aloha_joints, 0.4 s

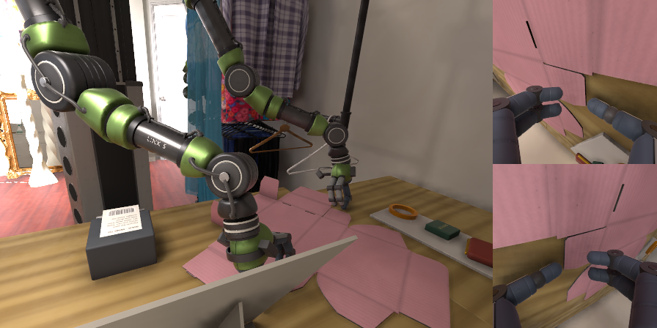R joints -18 16 58 -15 -58 -64, 599 -17 818, 30 55 -78, -17 84 52, 30, tips 0 -24 129, 12 23 131, -12 23 131. L joints 24 23 48 4 -50 -116, 607 348 817, 27 -57 -78, 21 82 -53, 30, tips 0 24 130, 12 -23 131, -12 -23 131. Torso joints 768. Base. Camera 755 -370 1174, -55 77 -32, 80 60 4
[0.411, 0.396, 0.838, 0.066, -0.876, -2.017, 0.24, 0.000, 0.024, 0.130, 0.012, -0.023, 0.131, -0.012, -0.023, 0.131, -0.309, 0.283, 1.011, -0.257, -1.012, -1.109, 0.24, 0.000, -0.024, 0.129, 0.012, 0.023, 0.131, -0.012, 0.023, 0.131, 0.768, 0.000, 0.000, 0.000]

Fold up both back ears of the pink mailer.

[0.388, 0.394, 0.816, 0.055, -0.850, -1.990, 0.24, 0.000, 0.024, 0.130, 0.012, -0.023, 0.131, -0.012, -0.023, 0.131, -0.335, 0.313, 0.941, -0.273, -0.982, -1.068, 0.24, 0.000, -0.024, 0.130, 0.012, 0.023, 0.131, -0.012, 0.023, 0.131, 0.768, 0.000, 0.000, 0.000]
